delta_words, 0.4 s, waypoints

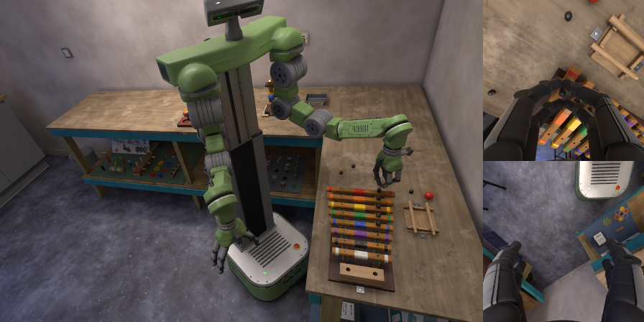R -145 810 540, 0 100 0, 80 0 60, 126, tips 18 -74 147, 18 74 147, -18 74 147, -18 -74 147. L 431 847 815, 0 100 0, 26 0 -97, 0, tips 19 5 146, 18 -9 146, -18 -6 146, -18 7 146. Base. Camera 955, -10 62 78, 99 15 0

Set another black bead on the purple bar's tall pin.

R right 0 L right 94 down 18 away 18 ccw 4 open 24t500515501i500489500m500486500r500513501 B500500500
